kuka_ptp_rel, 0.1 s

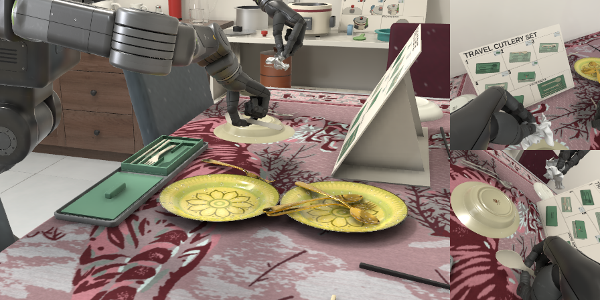R joints 89 33 -98 109 50 -56 46, 487 -28 817, 6 -7 -100, 75 66 0, 0, tips 18 40 105, 20 51 108, 6 45 65, -10 42 58, -22 41 52. L joints 108 49 -104 91 105 -42 28, 580 153 954, -13 -41 -90, -95 31 0, 0, tips 19 -39 126, 25 -50 126, 6 -43 123, -11 -43 56, -22 -42 51. Torso joints 227. Base. Camera 479 -1302 1197, -3 95 -32, 100 3 -1

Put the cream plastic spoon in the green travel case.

R: PTP_REL {A1 0.58, A2 0.64, A3 -0.52, A4 0.05, A5 2.56, A6 2.00, A7 -4.97}
R: GRIP(0.4)
